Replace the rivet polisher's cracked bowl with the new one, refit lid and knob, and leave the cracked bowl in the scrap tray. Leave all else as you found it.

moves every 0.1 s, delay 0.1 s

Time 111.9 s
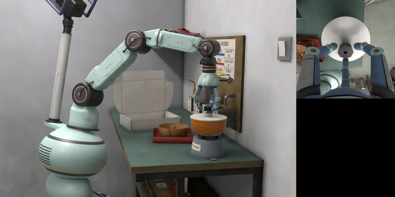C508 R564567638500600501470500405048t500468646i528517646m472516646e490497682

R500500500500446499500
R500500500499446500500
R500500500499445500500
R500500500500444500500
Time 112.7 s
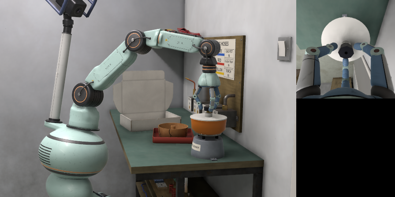C508 R564567638500600500598500479048t500468646i528517646m472516646e489497682

R500500500500446500500
R500500500499445500500
R500500500499444500500
R500500500499445500500
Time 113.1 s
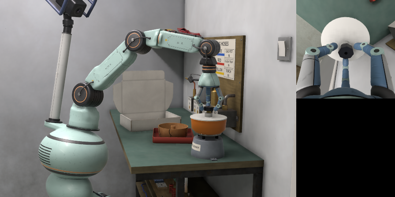C508 R564567638500600500581499559048t500468646i528517646m472516646e489497682

R500501500500446500500
R500500500500445500500
R500500500499444499500
R500500500499444499500
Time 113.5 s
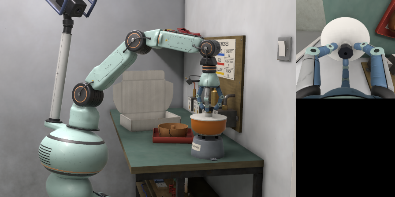C508 R564567638500600500500500600048t500468646i528517646m472516646e489497682

R500499500500445500500
R500500500500450500500
R500500500499459499500
R500500500499473499500
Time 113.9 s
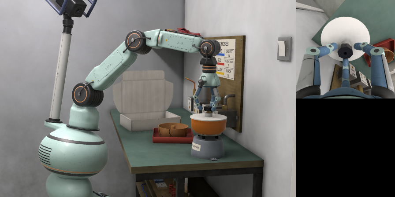C508 R564567638500600500433500574048t500468646i528517646m472516646e489497682

R500500500500488500500
hold
R500500500500500500500
hold
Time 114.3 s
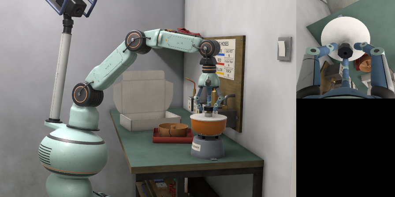C508 R564567638500600501425500567048t500468646i528517646m472516646e489497682

Rt500511500i491494500m509495500
hold
Rt500507500i494496500m507496500
Rt500507496i492495495m509495495
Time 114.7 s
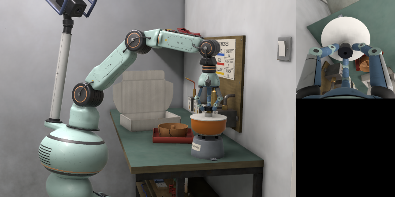C508 R565567638500600500425500567036t500474648i522513647m477513647e489497682

Rt500520489i477486485m524486485
Rt500531481i465480473m536479472
R499499500500507500500t500526486i471483480m531482479
R499499500500521500500t500522489i474485484m527484483
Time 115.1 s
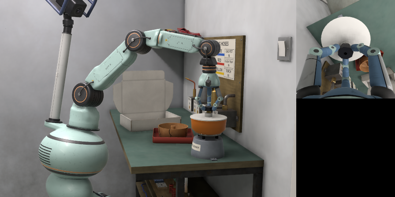C508 R565567638500600500426500568033t500475645i520512645m479513645e489497682

R499499500500535501500t500525486i471484480m530481479
R499499500501547501500t500528484i467482476m533479475
R499499500501553500500t500530482i466482474m535478473
R499499500500554500500t500529483
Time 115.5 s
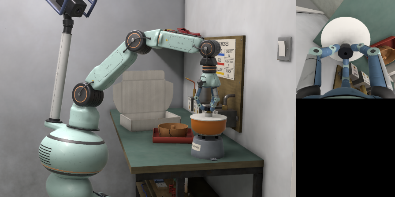C508 R564567638500600501476499597033t500476645i520511645m479513645e489497682

R500499500500554501500
R500498500501556501500
R500498500501556500500
R500499500500555500500
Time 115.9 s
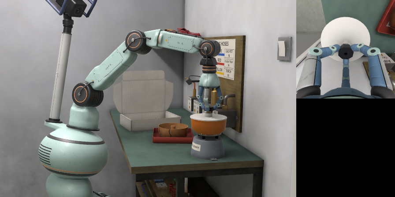C508 R564567638500600501564499577032t500476645i521511645m479514645e490497682

R500499500500555500500
R500499500501555500500i465482474m534476473
R500499499501555501500
R500498499501555501500
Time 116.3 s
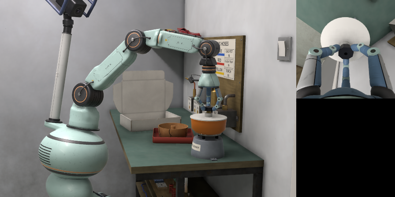C508 R564567639500600500599500515032t500476645i521511645m479514645e490497682

R500498499501555500500
R500499499500556500500
R499499499500555500500
R499498499501554500500
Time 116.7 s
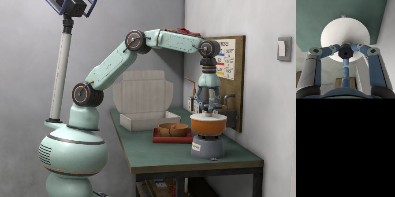C508 R565567639500600500577500436032t500476645i521511645m479513645e489497683

R499498499501554500500
R499499499501556500500i464483474m533476473
R499498499501556500500
R499498499501555500500
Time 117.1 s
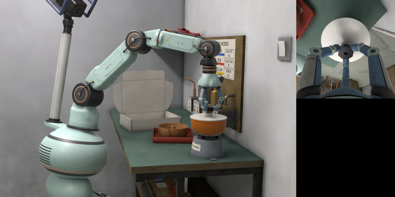C508 R565567639500600500505500400032t500475645i521511645m479513645e490497682

R498499499501555500500
R498498499500555500500
R498498499500555501500
R498498500501555500500
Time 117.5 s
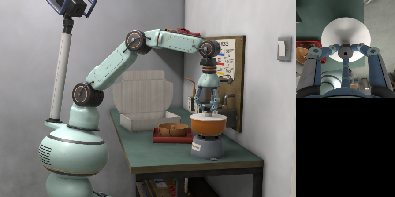C508 R565567638500600500422500437032t500475645i520511645m479512645e490498682

R499498500501555500500
R499498500500555500500
R499498500500550500500i465484475
R499498500501542500500
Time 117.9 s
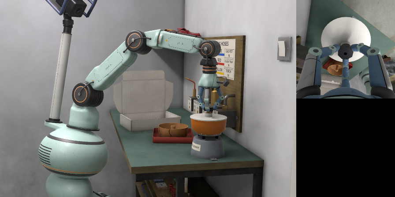C508 R565567638500600500400500504032t500475645i520511645m479512645e490497682

R499498500501528500500
R499498500500513500500
hold
hold
